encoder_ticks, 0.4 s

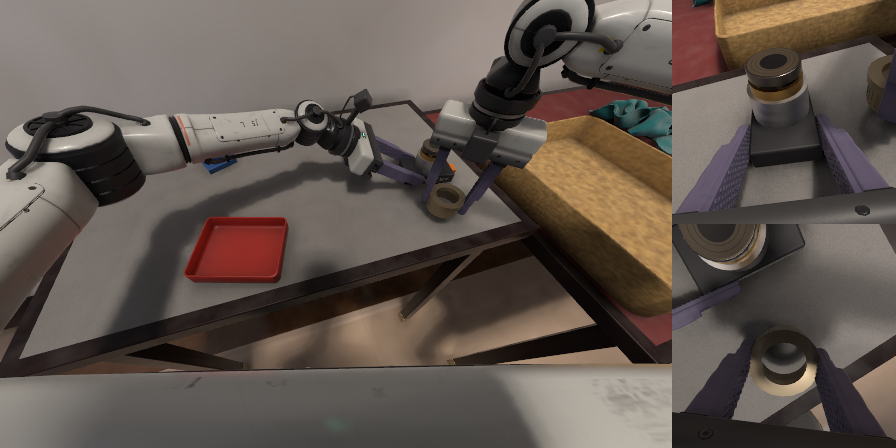R joints 104 49 -94 109 -80 94 -91, 432 -218 40, 1 -1 -100, -50 -87 1, 60. L joints 85 11 -99 68 -36 32 -64, 548 -185 18, 6 -88 -47, -100 -7 0, 66. Torso joints 253. Camera 143 -1 363, 59 -1 -81, -2 -100 0
3228,2609,980,3287,1138,3113,1015,60,3016,2169,919,2817,1633,2409,1321,66,253

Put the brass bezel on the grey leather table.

3205,2613,968,3296,1114,3090,1041,76,3018,2168,917,2816,1632,2410,1324,52,253
